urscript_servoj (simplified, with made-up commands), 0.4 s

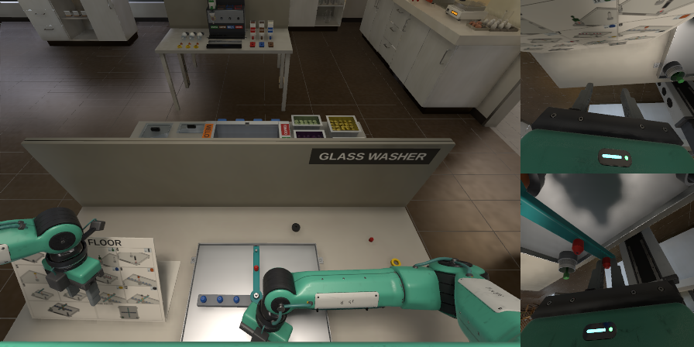R joints 36 26 -92 116 -115 73 -64, 190 12 135, -49 25 -84, -50 -87 3, 13. L joints 70 82 -105 126 76 -81 28, 299 428 240, -33 10 -94, -31 -95 0, 53. Torso joints 918. Base. Head 0 48. Camera 133 2 867, 67 0 -75, 0 -100 0
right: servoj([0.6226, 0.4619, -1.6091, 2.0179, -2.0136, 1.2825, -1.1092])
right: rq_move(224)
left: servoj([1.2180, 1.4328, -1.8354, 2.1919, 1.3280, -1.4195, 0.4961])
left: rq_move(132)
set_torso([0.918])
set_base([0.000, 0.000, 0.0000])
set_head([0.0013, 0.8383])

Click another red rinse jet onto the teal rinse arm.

right: servoj([0.6092, 0.4603, -1.6264, 2.0246, -2.0958, 1.2672, -1.0761])
right: rq_move(180)
left: servoj([1.2175, 1.4318, -1.8356, 2.1905, 1.3280, -1.4188, 0.4958])
set_base([0.000, 0.000, 0.0001])
